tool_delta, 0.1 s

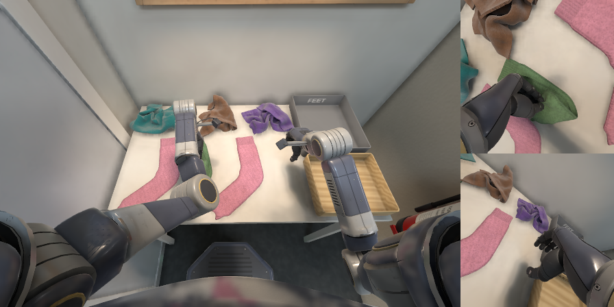R 218 566 363, 0 100 0, -1 0 100, 50, tips 15 14 125, 21 79 126, 4 79 125, -13 80 122, -27 82 110. L -137 675 388, -6 74 -67, -7 -67 -74, 0, tips 15 -38 125, 21 -52 126, 4 -52 125, -12 -47 121, -27 -49 110. Base. Head 0 58. Camera 1509, 0 85 53, 100 0 0

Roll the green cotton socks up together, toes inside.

R500500500500500500499t500500500i500500500m500500500r500500500l500500500 L500495503498501499500t501483494i499510496m500504498r500499500l500500500 B500500500
